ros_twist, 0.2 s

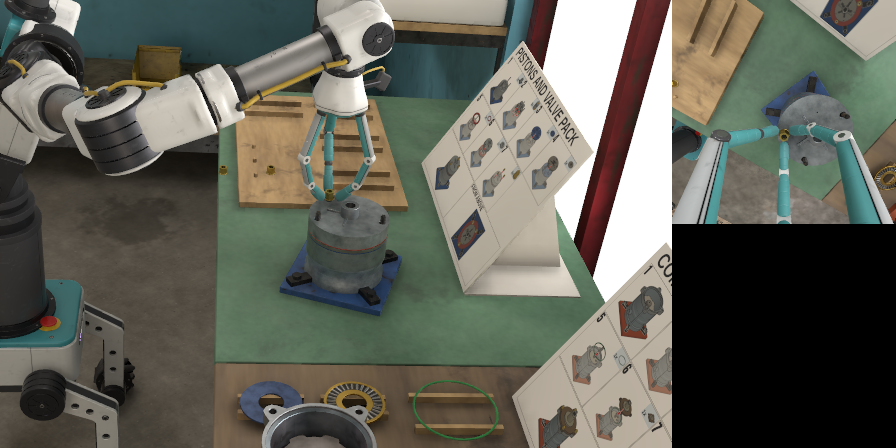R 587 -428 132, -1 0 -100, 2 -100 0, 19, tips 0 -16 199, 14 8 199, -14 8 199. Base. Camera 353 -1747 908, 16 83 -53, 99 -13 9

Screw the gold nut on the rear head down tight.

twist: {linear: {x: -0.003, y: 0.001, z: -0.002}, angular: {x: 0.00, y: 0.00, z: 2.26}}
gripper: {position: 0.019}
thumb: {thumb_x: 0.000, thumb_y: 0.008, thumb_z: 0.000}
index: {index_x: 0.000, index_y: 0.000, index_z: 0.000}
middle: {middle_x: 0.000, middle_y: 0.000, middle_z: 0.000}
cmd_vel: {linear: {x: 0.000, y: 0.000}, angular: {z: 0.00}}
